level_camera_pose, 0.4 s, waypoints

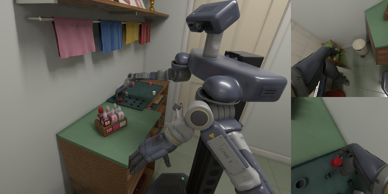R -210 641 1210, 0 100 0, -98 0 -22, 27, tips 15 23 124, 24 66 125, 7 64 126, -10 40 66, -21 39 59. L 34 413 328, 0 100 0, 100 0 5, 96, tips 15 12 123, 21 -106 124, 4 -106 125, -13 -107 122, -28 -104 102. Base. Camera 678, 2 45 89, 100 -4 0
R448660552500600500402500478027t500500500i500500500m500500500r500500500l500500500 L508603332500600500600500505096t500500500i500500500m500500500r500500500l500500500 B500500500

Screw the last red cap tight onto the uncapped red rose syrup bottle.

R448657552501600500403501477009t501521494i499490497m499491496r500500495l501500497
